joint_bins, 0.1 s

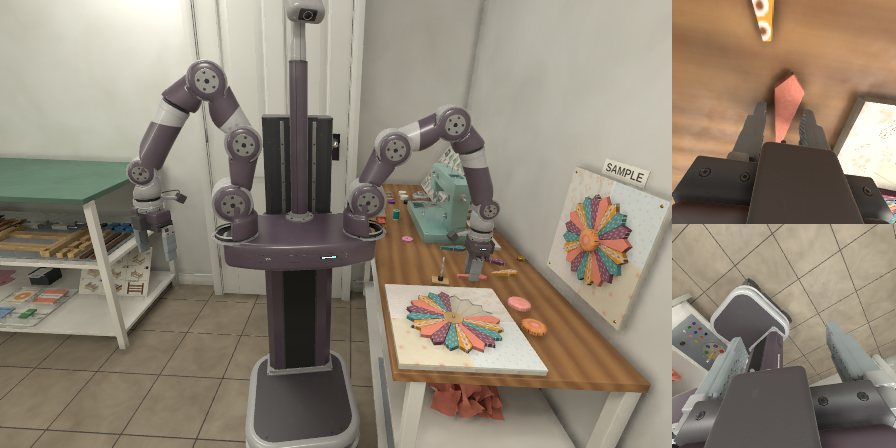R joints 81 -14 28 134 0 32 -48, 92 -393 128, 0 0 -100, -56 -83 0, 94. L joints 82 23 29 104 0 24 -4, 111 535 20, 0 -1 -100, 98 -22 0, 40. Torso joints 620. Base. Camera 1006 -48 576, -91 14 -38, 14 99 3

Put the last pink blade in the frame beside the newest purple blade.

128 128 128 128 128 128 128 255 128 128 128 128 128 128 128 52 128 128 128 128
